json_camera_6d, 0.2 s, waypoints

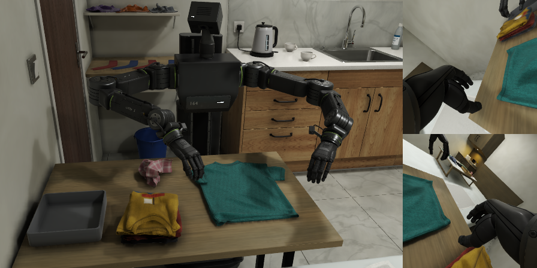R -24 125 1114, 16 96 24, 69 7 -72, 40, tips 12 13 105, 18 66 105, 3 66 105, -10 67 103, -23 68 92. L 354 135 1124, -17 96 21, 55 -8 83, 40, tips 13 -13 105, 18 -66 106, 4 -66 106, -11 -66 102, -23 -68 92. Base. Camera 1489, 2 -91 -42
{"right": {"position": [-0.024, 0.125, 1.114], "rotation": [0.710, -0.280, 0.646, 0.686, 0.069, -0.724], "gripper": 0.040, "thumb": [0.012, 0.013, 0.105], "index": [0.018, 0.066, 0.105], "middle": [0.003, 0.066, 0.105], "ring": [-0.010, 0.067, 0.103], "little": [-0.023, 0.068, 0.092]}, "left": {"position": [0.354, 0.135, 1.124], "rotation": [-0.819, -0.258, 0.512, 0.547, -0.085, 0.833], "gripper": 0.040, "thumb": [0.013, -0.013, 0.105], "index": [0.018, -0.066, 0.106], "middle": [0.004, -0.066, 0.106], "ring": [-0.011, -0.066, 0.102], "little": [-0.023, -0.068, 0.092]}, "base": [0.000, 0.000, 0.000]}

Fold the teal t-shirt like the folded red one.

{"right": {"position": [-0.024, 0.124, 1.115], "rotation": [0.710, -0.280, 0.646, 0.686, 0.069, -0.724], "gripper": 0.039, "thumb": [0.012, 0.013, 0.105], "index": [0.018, 0.066, 0.105], "middle": [0.003, 0.066, 0.105], "ring": [-0.010, 0.066, 0.103], "little": [-0.023, 0.068, 0.092]}, "left": {"position": [0.354, 0.134, 1.125], "rotation": [-0.820, -0.258, 0.512, 0.547, -0.085, 0.833], "gripper": 0.041, "thumb": [0.012, -0.013, 0.105], "index": [0.018, -0.066, 0.106], "middle": [0.004, -0.066, 0.106], "ring": [-0.011, -0.067, 0.102], "little": [-0.023, -0.068, 0.092]}, "base": [0.014, -0.001, 0.000]}
